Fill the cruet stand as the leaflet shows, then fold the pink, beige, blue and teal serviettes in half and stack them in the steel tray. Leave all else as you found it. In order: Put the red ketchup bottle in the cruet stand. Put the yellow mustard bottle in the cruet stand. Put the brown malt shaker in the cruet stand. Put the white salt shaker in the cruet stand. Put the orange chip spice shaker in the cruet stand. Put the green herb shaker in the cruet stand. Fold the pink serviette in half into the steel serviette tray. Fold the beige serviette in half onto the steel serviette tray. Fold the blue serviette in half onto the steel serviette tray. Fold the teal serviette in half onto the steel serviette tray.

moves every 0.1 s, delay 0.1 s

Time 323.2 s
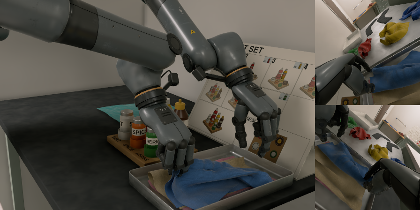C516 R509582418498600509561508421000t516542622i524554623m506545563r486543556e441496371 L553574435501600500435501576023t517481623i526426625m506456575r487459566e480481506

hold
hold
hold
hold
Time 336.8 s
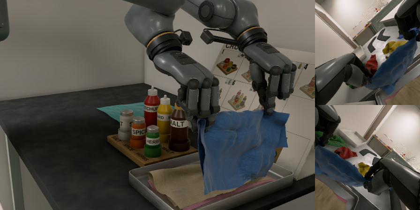C516 R519552402508599488562485423000t516541622i524554623m506545563r486543556e440478366 L558549426509599487451516586000t514460624i524451625m506455563r486457556e480479509

R509495485496500498500 L509495486497500498500
R509498486496500498500 L509498486496500497500
R508500487496500497500 L508501488497500497500
R506502490497500498500 L506502491498500498500
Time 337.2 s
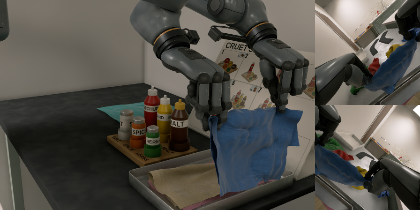C516 R524550395511598482561479424000t516541622i524554623m506545563r486543556e440478366 L562547419512598482452522585000t514460624i524451625m506455563r486457556e480483503

R503502494498500499500 L504501494498500499500
R502501497499500499500 L503501496498500499500
hold
L500500500
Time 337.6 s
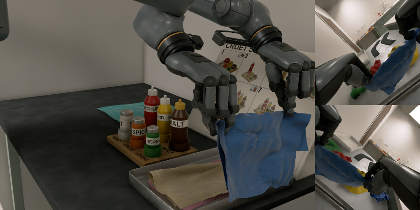C516 R525550393513597480561476424000t516541622i524553623m506545563r486543556e440478366 L564548417513597479452525584000t514460624i524451625m506455563r486457556e480485501

hold
hold
hold
hold
